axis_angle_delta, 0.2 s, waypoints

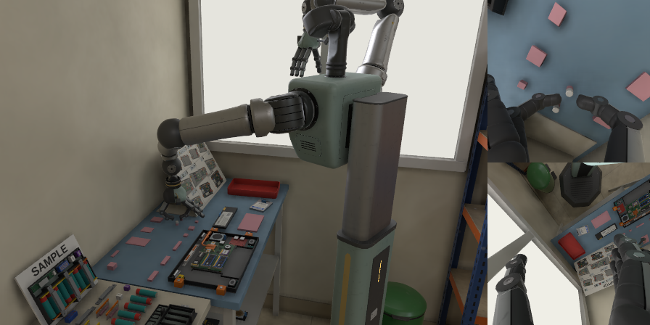R 292 -180 603, 0 0 -100, 0 100 0, 126, tips 0 -75 145, 23 74 147, 0 74 147, -23 74 147. L 559 299 27, -2 -3 -100, 50 86 -4, 20, tips 0 20 129, 23 -102 130, 0 -18 131, -23 -102 129. Base. Camera -660 1139 790, 66 -67 -34, -71 -71 0

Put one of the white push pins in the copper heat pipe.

right position: 0.0 0.0 0.0
left position: 0.0 0.0 -0.2; gripper: 2.0; thumb: 0.0 0.0 0.0; index: 0.0 0.0 0.0; middle: 0.0 -0.1 0.0; ring: 0.0 -0.1 0.0
base: 0.0 0.0 0.0
